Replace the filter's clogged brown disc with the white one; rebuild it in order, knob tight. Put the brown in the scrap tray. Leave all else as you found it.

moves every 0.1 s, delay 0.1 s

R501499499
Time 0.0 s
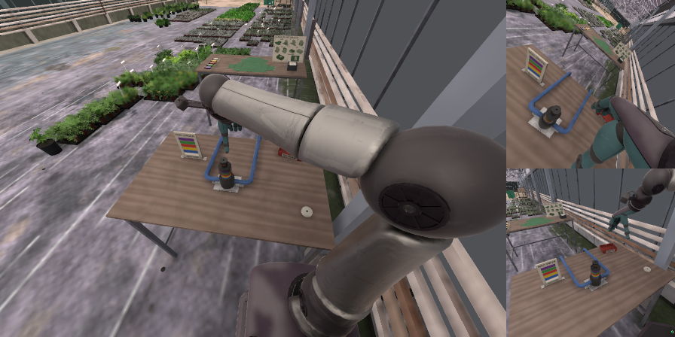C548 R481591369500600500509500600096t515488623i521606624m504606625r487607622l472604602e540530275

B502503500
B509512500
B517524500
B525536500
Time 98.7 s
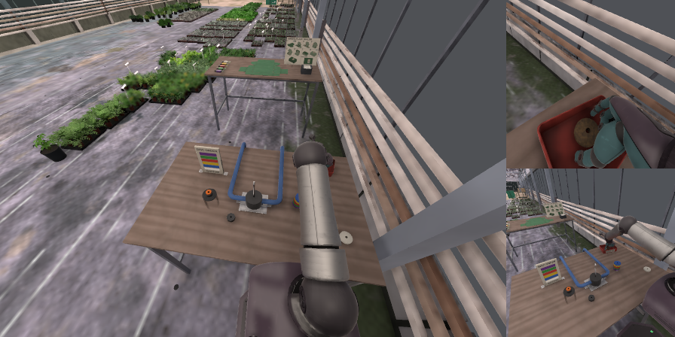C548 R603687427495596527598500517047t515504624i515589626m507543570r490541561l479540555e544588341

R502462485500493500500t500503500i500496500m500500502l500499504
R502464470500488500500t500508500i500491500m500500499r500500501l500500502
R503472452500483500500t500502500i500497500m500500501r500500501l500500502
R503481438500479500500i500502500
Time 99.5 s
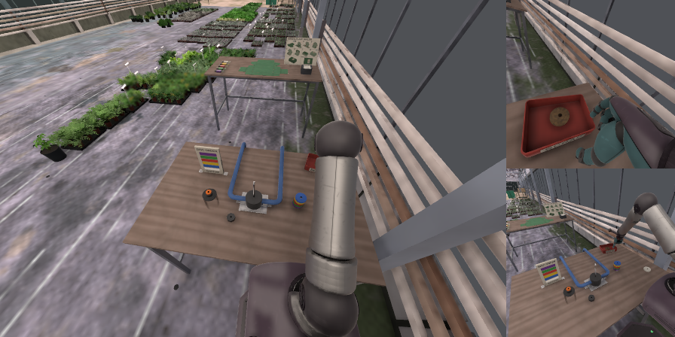C548 R604671404488596524589500546041t515508624i515585625m507543574r490540566l478539559e551560324

R501505424500475500500e553472452
R501506424500475500500e553479451
R501507425500475500500e552484450
R501509425500475501500e550490450
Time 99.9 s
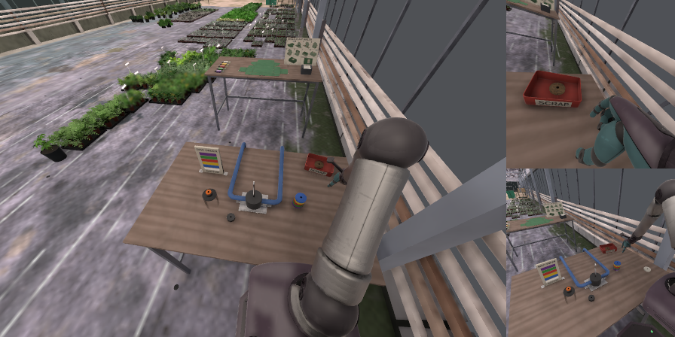C548 R605672379482596520573499568041t515508624i515586625m507543574r490540566l478539559e566550310

R501510425500475501500e545494453
R501512425500475501500
R501513424499475501500
R501514424499475501500
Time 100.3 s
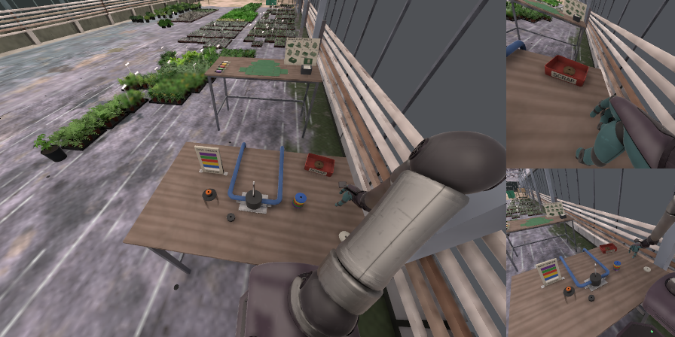C548 R605675359478596515555499584041t515508624i515586625m507543574r490540566l478539559e580547295

R501515426499476501500
R501515428500477501500
R500515437500480501500
R500513451500484501500
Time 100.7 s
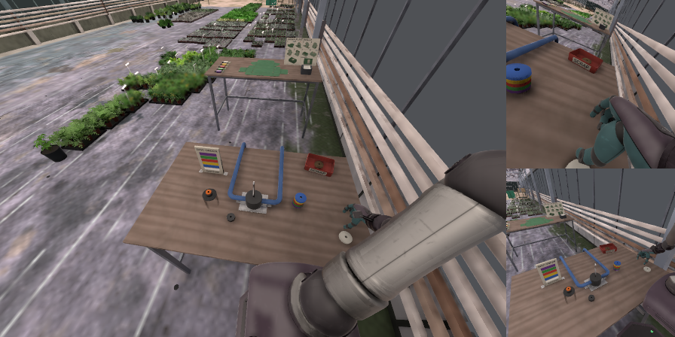C548 R605680332474596508527500596041t515508624i515586625m507543574r490540566l478539559e589548286

R500510467499489501500
hold
hold
R499501497500499500500
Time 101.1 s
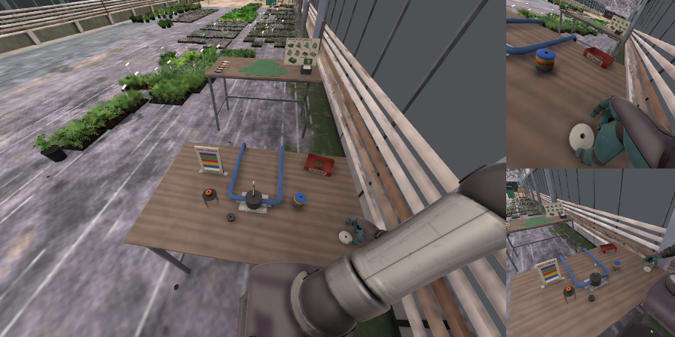C548 R605683320473596504513500599041t515508624i515586625m507543574r490540566l478539559e594551284

R499500499
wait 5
R499500500
hold
hold
R497505498
R496510497
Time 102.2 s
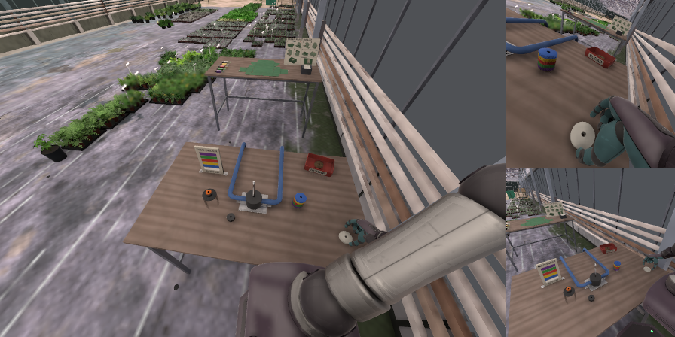C548 R605684319473596503512500599041t515508624i515586625m507543574r490540566l478539559e594551284

R496515497
R498516498
R499512499
hold
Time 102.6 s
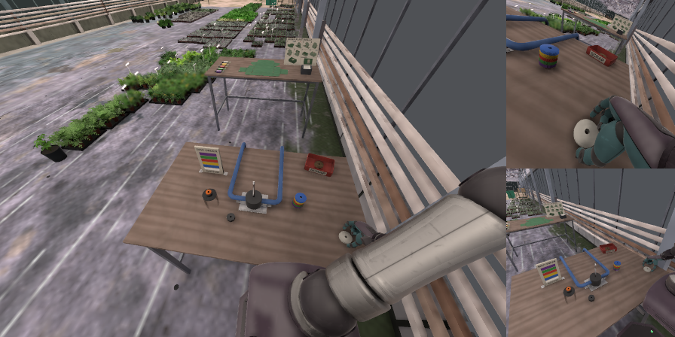C548 R604688318472596503512500599041t515508624i515586625m507543574r490540566l478539559e597554284

hold
Rt500505500i499493500
Rt500511500i500487500
Rt500511500i500488500
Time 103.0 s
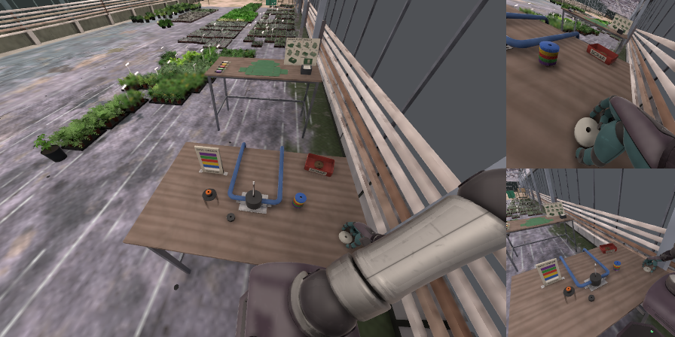C548 R604689318473596503512500599041t515508624i515584625m507543574r490540566l478539559e598555285

Rt500511500i500495500
Rt500502500
Rt500508499i501491499m500500498r500500498l501500498
Rt500514498i502483497m500500497r500500497
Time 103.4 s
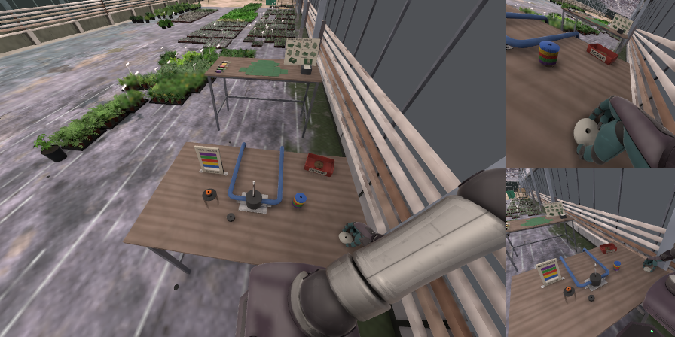C548 R604689318473596503512500599032t515513625i515577625m507543574r490540566l478539559e598555285

Rt500516498i502483497m500500497l501501497
Rt501519497i502482496m500500497r500500497
Rm500500497r500500497l501500498
Rm500500497r500500497l500500498
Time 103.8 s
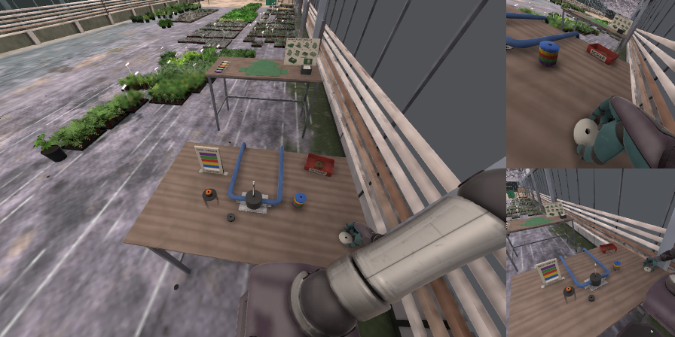C548 R604689318473596503512500599031t516513625i515575625m507543570r490540563l479540556e598555285

Rm500500497r500500497l500500498
hold
Rm500500497r500501497l500501498
hold
R499496500m500500497r500501498l500501498
R499488500500499500500
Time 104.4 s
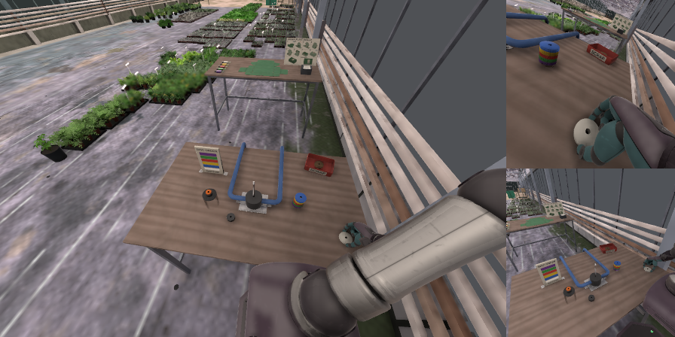C548 R604689318473596503512500599031t516513624i515575625m507543565r490541558l478541553e598555285

R493477502500496500500m500501498r500501499l500501499
R483465507500491500500
R470458513500486500500
R458456518500483500500r499501499
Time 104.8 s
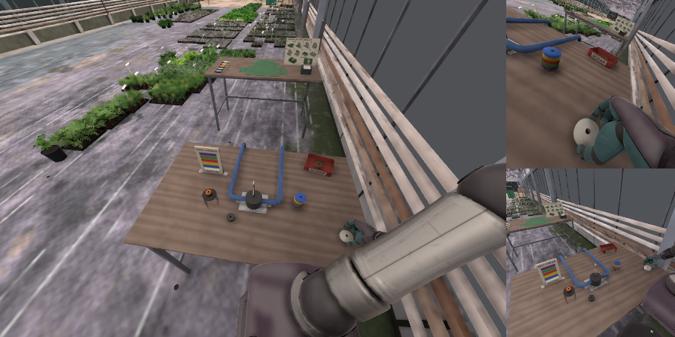C548 R603685319473596502510500600031t516513624i515575625m507544563r490541557l478542551e593551284

R449458522500482500500e453469495
R444461524500481500500
R441465525500480500500
R439467526500480500500
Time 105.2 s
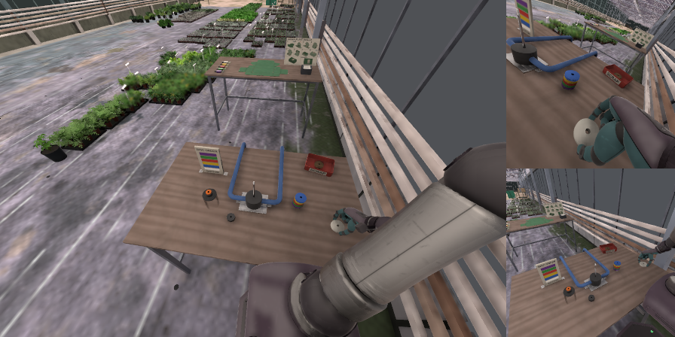C548 R588670325473596497489500599031t516513624i515575625m507544563r490542556l478542551e578541284

R438469527500480500500
R437471527500480501500
R437472527500480501500
R436473527500480501500
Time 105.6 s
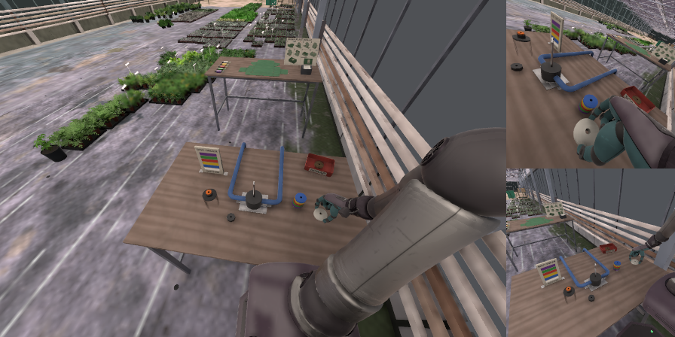C548 R569660334475596491467501594031t516513624i515575625m507544563r490542556l478542551e565535282

R436474527501481500500
R436476527501481500500
R435477527501481500500
R436477528500480501500e489501507
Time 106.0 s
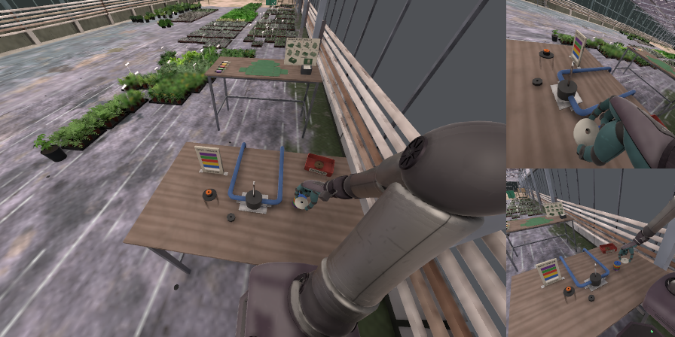C548 R549652343477596485447500585031t516513624i515575625m507544563r490542556l478542551e556533281

R435478528500480501500
R435479528500480501500
R434481527500481500500
R434483527500481500500
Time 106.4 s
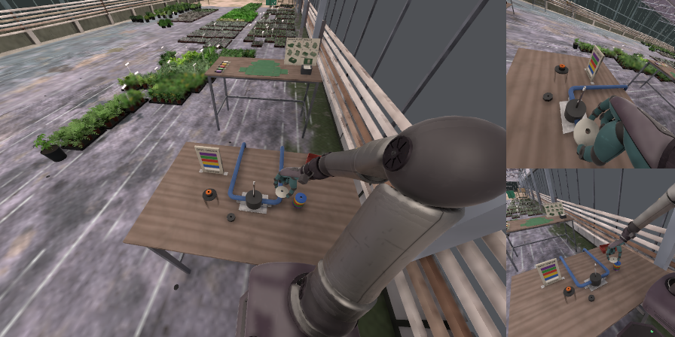C548 R528645352481596481430500571031t516513624i515575625m507544563r490542556l478542551e552533284

R438486526501482500500
R445491523501484501500
R458497517501488501500
R473504510500492501500
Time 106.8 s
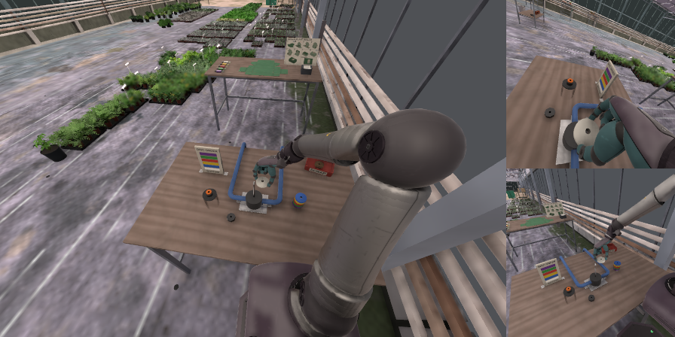C548 R508640361486596477417501555031t516513624i515575625m507544563r490542556l478542551e549536293

R486507504
hold
hold
hold
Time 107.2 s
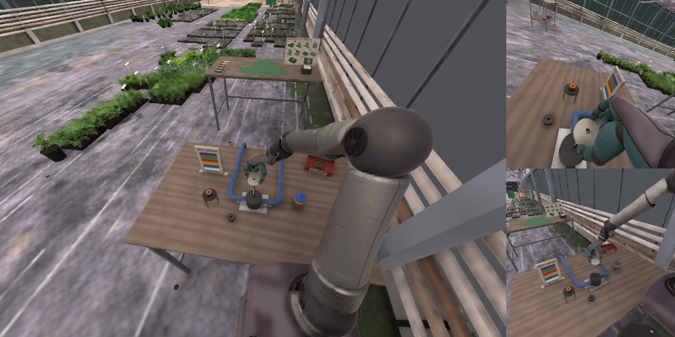C548 R501642364487596476413500549031t516513624i515575625m507544563r490542556l478542551e548538298

R501500499
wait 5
R502499499e504500500
hold
hold
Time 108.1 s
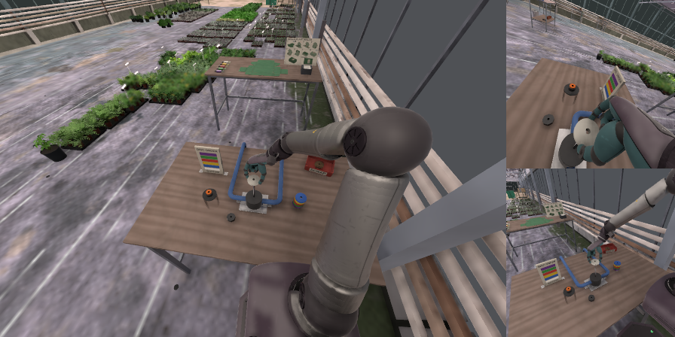C548 R501642364486596476413500549031t516513624i515575625m507544563r490542556l478542551e548538298

hold
R501499498
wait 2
R501502499
R501505499
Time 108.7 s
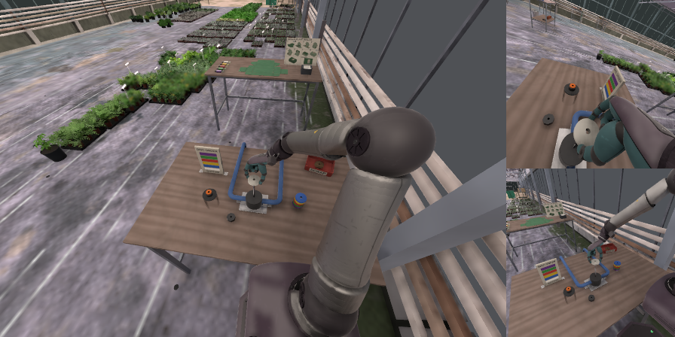C548 R501642364486596476413500550031t516513624i515575625m507544563r490542556l478542551e549538298

R501507499
R501507499
hold
R501502499
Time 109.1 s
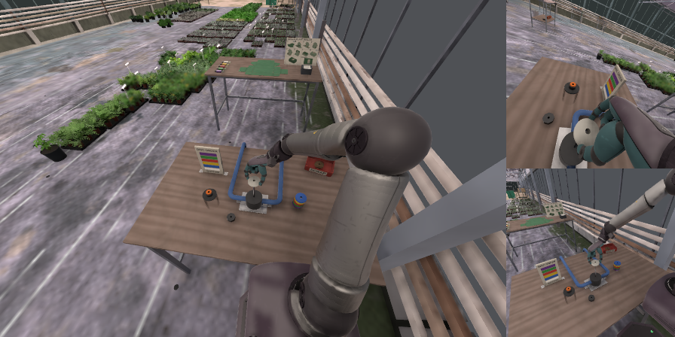C548 R502644364486596476413500550031t516513624i515575625m507544563r490542556l478542551e549539299

hold
hold
hold
R500508499
R500518499
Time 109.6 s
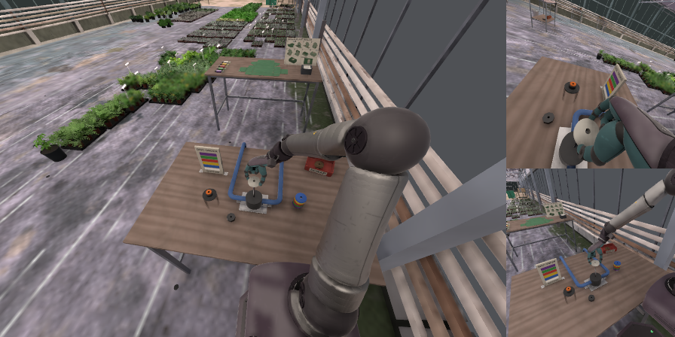C548 R502645364486596476413500550031t516513624i515575625m507544563r490542556l478542551e549539300

R500532499
R501542499
R501548499e511523531
R501550498e512526533
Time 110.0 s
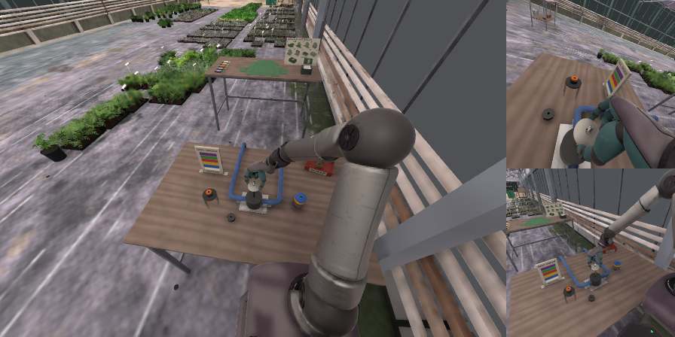C548 R501655364486596476413500549031t516513624i515575625m507544563r490542556l478542551e550542305

R501547498e512526531
R501541498e510524527
R501531499e508519520
R501521499
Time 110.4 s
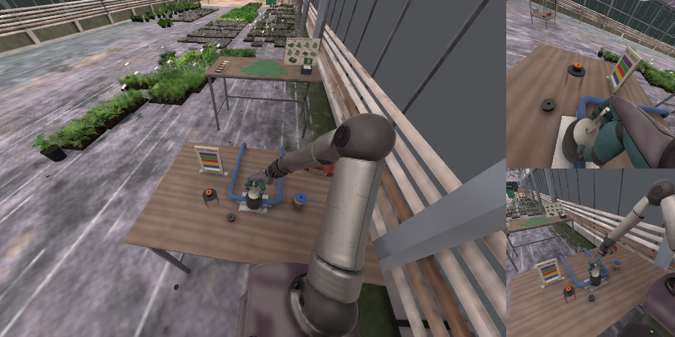C548 R501670363486596476413500549031t516513624i515575625m507544563r490542556l478542551e553550315

R501511499
hold
hold
hold
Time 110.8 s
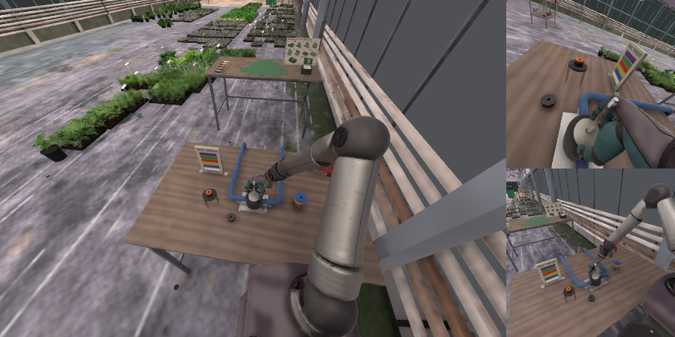C548 R502674364486596476413500550031t516513624i515575625m507544563r490542556l478542551e555554318

R500500499501499500500t500514499i501487498
R500500499501498500500t500505500i500495500
Rt500499500i500501500
R501500499500500500500t500497500i500503500
R501499499t500495500i501505500
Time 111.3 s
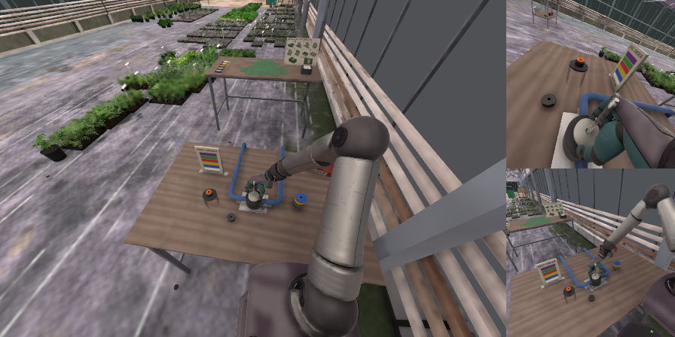C548 R501674364487596476412500548033t516512625i515577625m507544563r490542556l478542551e555554318

R501497499t499490500i500512500m500499505r500500503l500498503
R501489499t499490500i500512500m500500506r500499504l500499503
R501479499t500497500i500506500m500501507r500500505l500499504
R500465499t500502500m500500506r500500504
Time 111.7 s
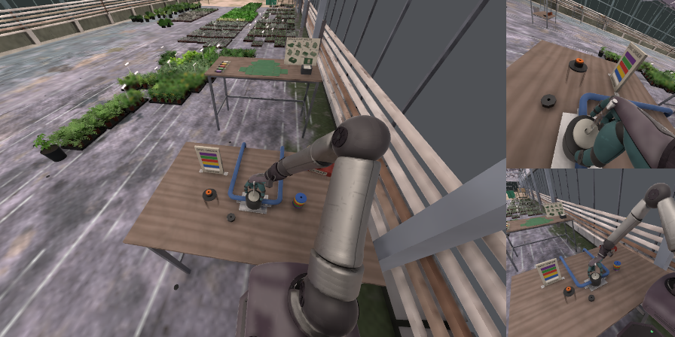C548 R502673364487596476413500549048t515503625i515589626m507544568r490542559l478541554e554553318

R500453498m500499505r500500504l501498504
R500444499r500500502e490472465
R501440499r500500502l501499503e491473463
R502440499500501500500e492475463
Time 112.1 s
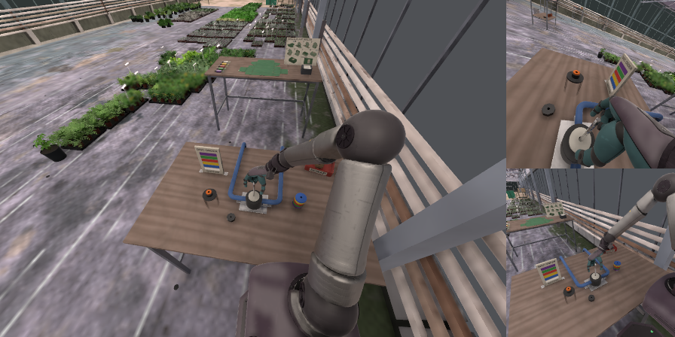C548 R501658364487596476413500549045t515506625i515588626m507543573r490542564l478539558e551546309

R504443498500502500500t500499500i500501500r500499502e492478464
R511453498500504500500t500504500i500496500
R521466498500507500500t500502500i500498500
R538485497499510500500t500505500i500494500
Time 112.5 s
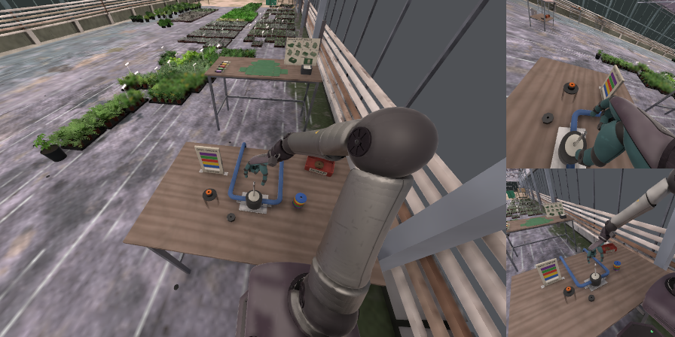C548 R503641364486596477414500551043t515507625i515586626m507543574r490541565l479539559e549538298

R552502496499512500500t500499500i500501500
R563517495500514500500t500505500i500494500
R567527495500515500500t500499500i500502500
R567533495500516500500e525506506
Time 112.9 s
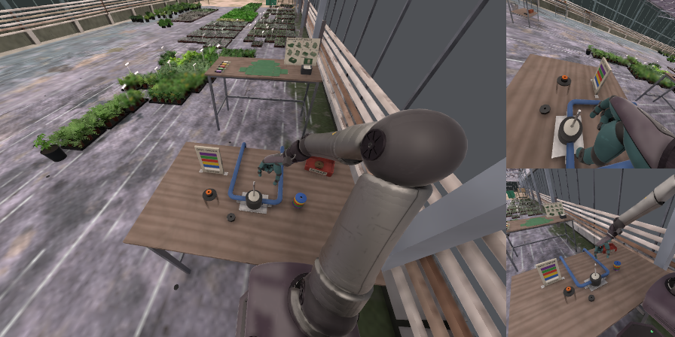C548 R519642363483596479422500562038t515510625i515583626m507543574r490541566l479539559e551536292

R566537495500516500500
R565539495500516500500
R563541495500516500500
R559542495500516500500
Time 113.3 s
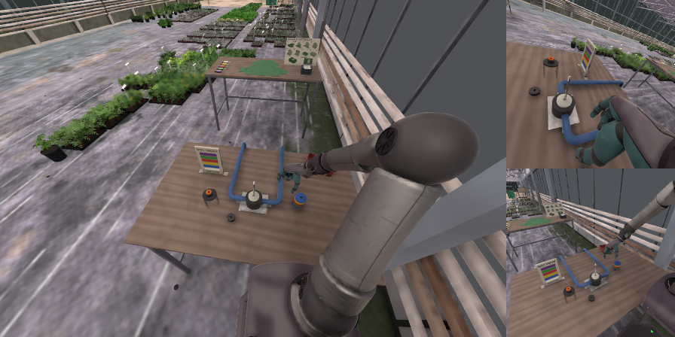C548 R537652362480596481433500574041t515508625i515586626m507543574r490541566l479539559e559538295

R555541495500515499500
R544534495500512499500e530518511
R532526496501509499500
R519516498
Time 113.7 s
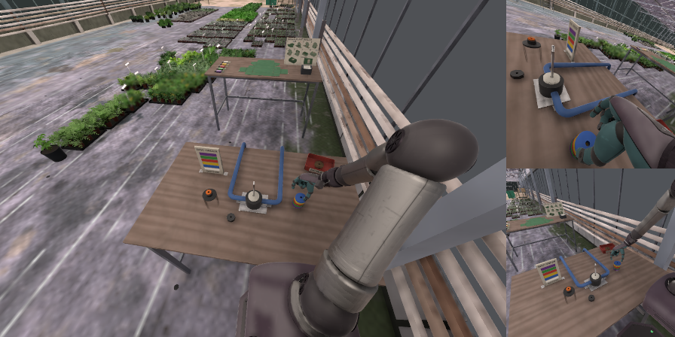C548 R556666361477596485447500585041t515508625i515586626m507543574r490541566l479539559e569544300

R509508499501503500500
R502503499500501500500
R500500499
hold
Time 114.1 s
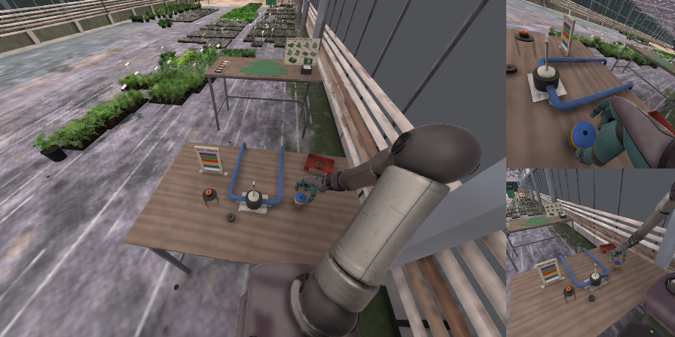C548 R559669361476596486450500586041t515508625i515586626m507543574r490541566l479539559e573546301

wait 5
R499499499
hold
hold
R500506500
R500512500
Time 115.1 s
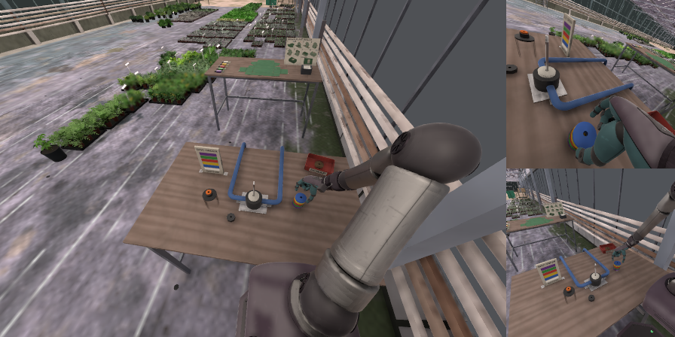C548 R559669361476596486450500586041t515508625i515586626m507543574r490541566l479539559e573546301

R500516500
R500517499
R500512499
hold
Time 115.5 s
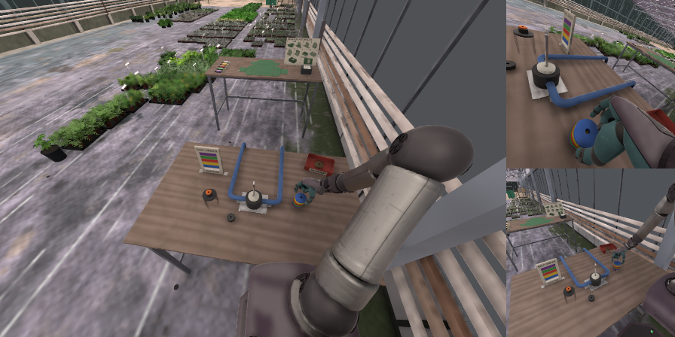C548 R559674361476596486450500586041t515508625i515586626m507543574r490541566l479539559e575549303

hold
Rt500504500i500495500
Rt500510500i500489500
Rt500510500i500489500
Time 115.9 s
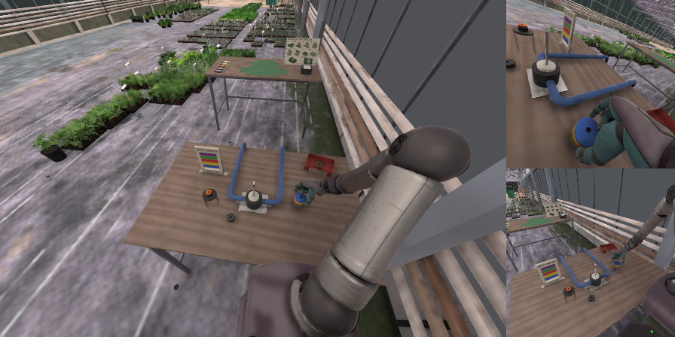C548 R559675361476596486450500586040t515509625i515585626m507543574r490541566l479539559e576550304

Rt500510500i500494500
Rt500501499
Rt500507499i501490499m500500498r500500498l500500498
Rt501513498i502483497m500500497r500500497l501500497
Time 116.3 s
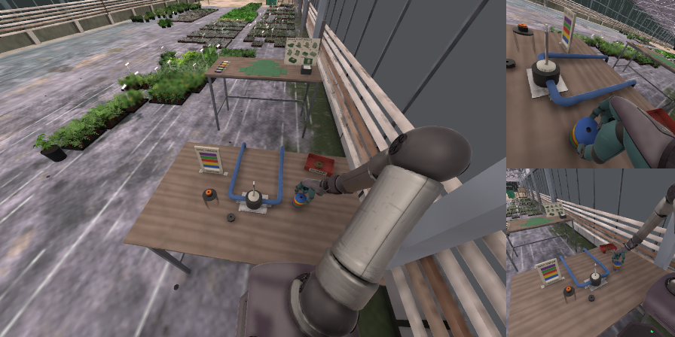C548 R559675361476596486450500586031t515514625i515579626m507543574r490541566l479539559e576550304

Rt501516498i502483497m500500497
Rt502520497i502481496m500500497r500500497l501501497
Rm500500497r500500497
Rm500500497l500500498
Rm500500497r500501497l500500498
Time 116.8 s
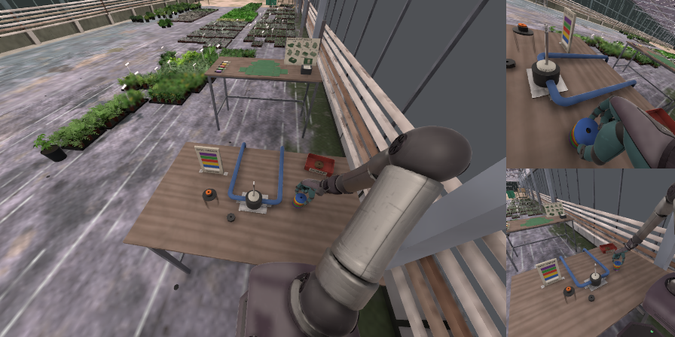C548 R559675361476596486450500586030t515514624i515576626m507543569r490541561l479540555e576550304

hold
Rt501519497m500500497r500501497l500501498
hold
R500495499
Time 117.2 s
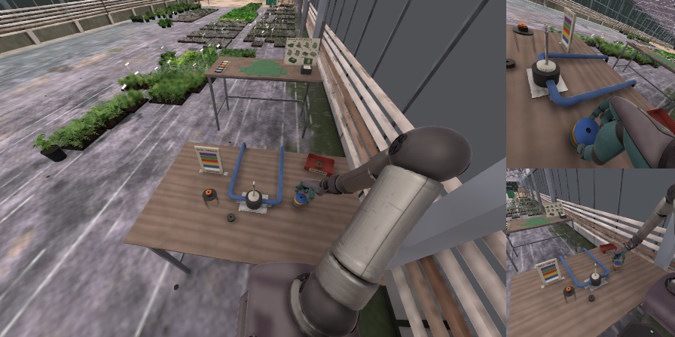C548 R559675361476596486450500586030t515514624i515576626m507543565r490542558l478540553e576550304

R499487499500499500500m500501498r500501498l500501499
R494473500500497500500
R484459500500492500500
R470450501500488500500
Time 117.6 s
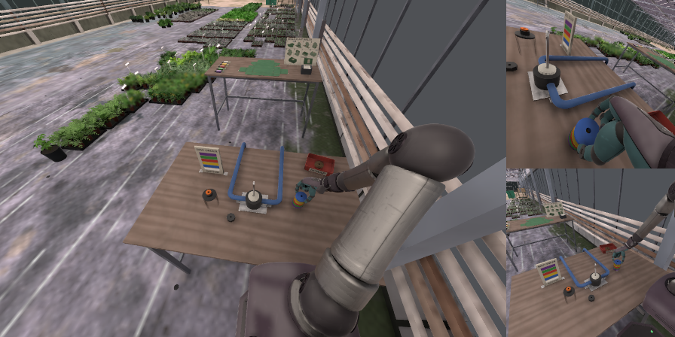C548 R559672361477596486449500586031t515514624i515576626m507544563r490542556l478541551e574548303

R457448501500485500500
R446452501500484500500e468480481
R439457502500484500500
R434461502500484500500
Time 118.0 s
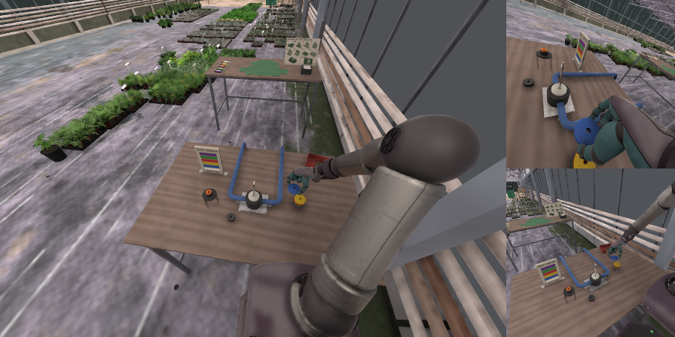C548 R545655362479596483435500576031t515514624i515576626m507544563r490543556l478541551e563540297

R431465502500484500500
R430470502500484500500
R428474502500484501500
R431480502500484501500e484501506
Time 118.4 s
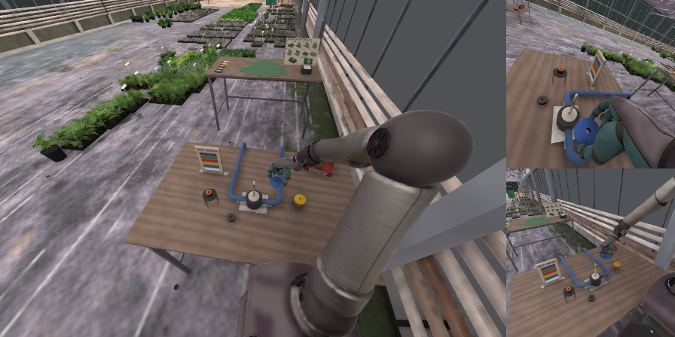C548 R523644363483596479423500563031t515514624i515576626m507544563r490543556l478541551e554536293

R437487501500486501500e487503510
R451496500500489500500e491505513
R469505500500493500500
R484509499
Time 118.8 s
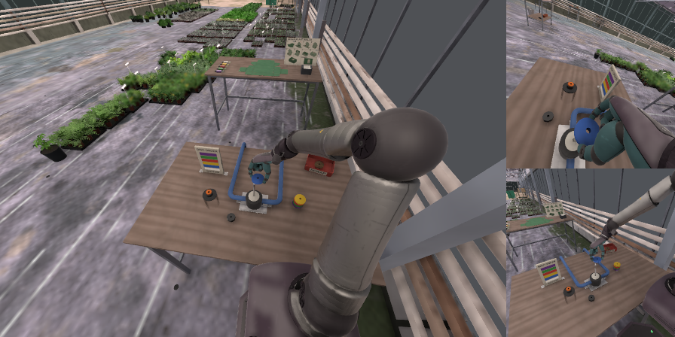C548 R504640363486596477414500551031t515514624i515576626m507544563r490543556l478541551e549537295

R494507499500498501500
hold
hold
hold
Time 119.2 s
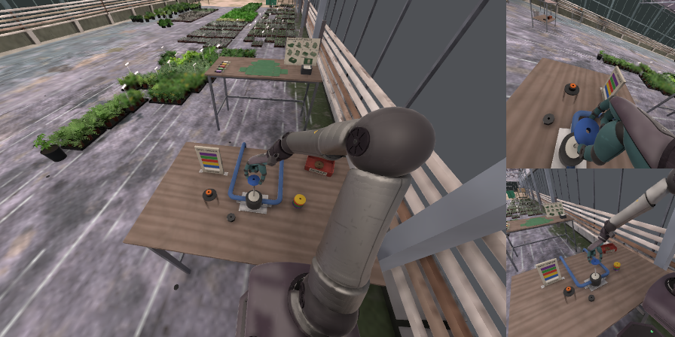C548 R501642363486596476413500549031t515514624i515576626m507544563r490543556l478541551e549538298

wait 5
R502500499
hold
hold
hold
hold
R502502499
R502504499
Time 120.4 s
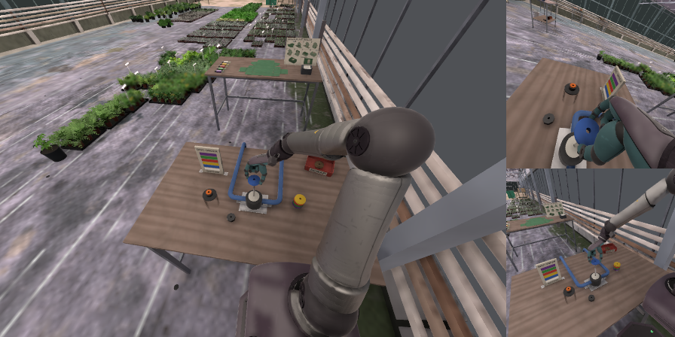C548 R502643364486596476413500549031t515514624i515576626m507544563r490543556l478541551e549538298

R502507499
R502507499
hold
hold
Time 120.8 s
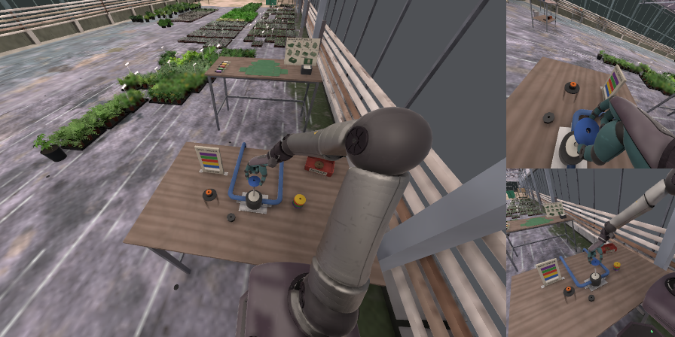C548 R502645364486596476413500549031t515514624i515576626m507544563r490543556l478541551e549539300

hold
hold
R501507499
R501516499
R501529499
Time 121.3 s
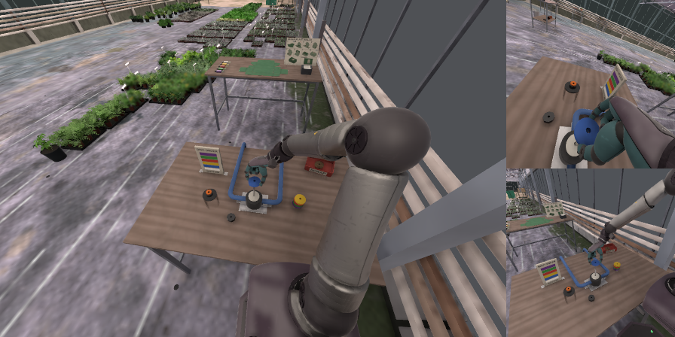C548 R502646364486596476413500549031t515514624i515576626m507544563r490543556l478541551e549539300

R501538499
R501546498
R501547498e510523530
R501542498e511523527
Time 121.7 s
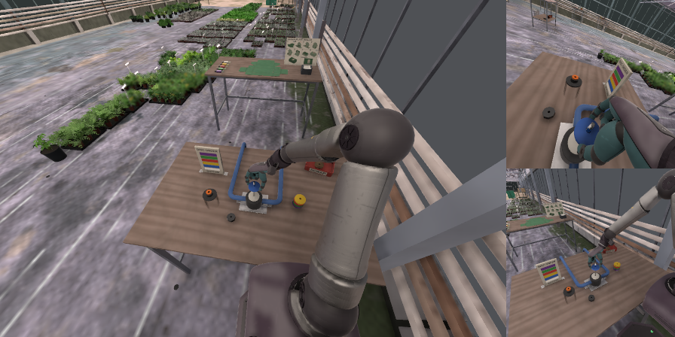C548 R502657364486596476413500549031t515514624i515576625m507544563r490543556l478541551e551544307

R501536499e510521523
R501526499e507516517
R501518499e505512512
R501510499e503506507
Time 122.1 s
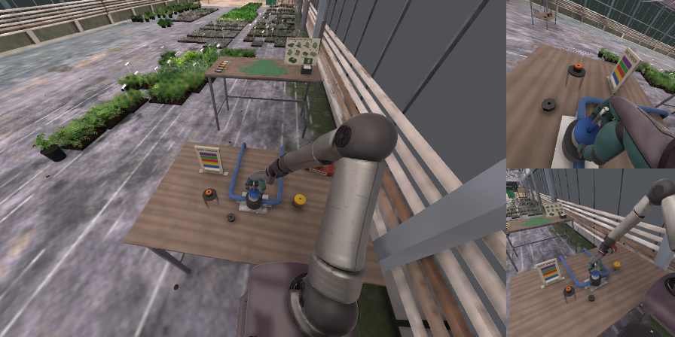C548 R502669363486596476413500549031t515514624i515576625m507544563r490543556l478541551e554550315

Re502503504
hold
hold
hold
